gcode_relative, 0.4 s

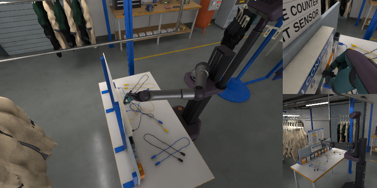R 753 25 208, 54 1 -84, 1 -100 0, 0, tips 12 40 122, 15 63 125, 7 45 63, -10 43 56, -22 41 51. Base. Camera 863 680 1087, -23 -61 -76, -94 34 1

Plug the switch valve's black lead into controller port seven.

G91 G1 X-1.7 Y-2.1 Z0.7
M100 (thumb) -1.3 1.2 -1.2
